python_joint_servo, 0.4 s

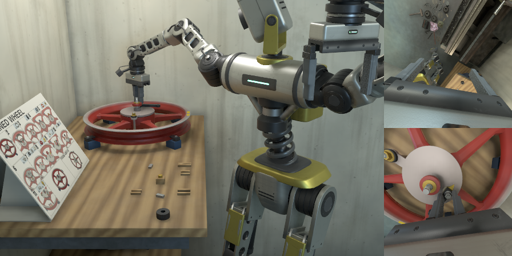R joints 50 123 -102 58 -44 67 -81, -25 -750 141, 0 0 -100, 4 -100 0, 21. L joints 161 60 -126 95 -55 115 -85, 340 350 433, 0 0 -100, 89 -46 0, 110. Torso joints 464. Base. Camera 1047 701 616, -66 -68 -32, -72 70 -1
right.servo_j([0.873, 2.153, -1.786, 1.006, -0.763, 1.163, -1.406])
right.gripper.move(0.021)
left.servo_j([2.803, 1.049, -2.192, 1.656, -0.967, 2.014, -1.492])
left.gripper.move(0.110)
torso.move(0.464)
base.move(0.000, 0.000, 0.000)

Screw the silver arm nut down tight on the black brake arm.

right.servo_j([0.934, 2.152, -1.774, 0.992, -0.828, 1.200, -1.788])
right.gripper.move(0.000)
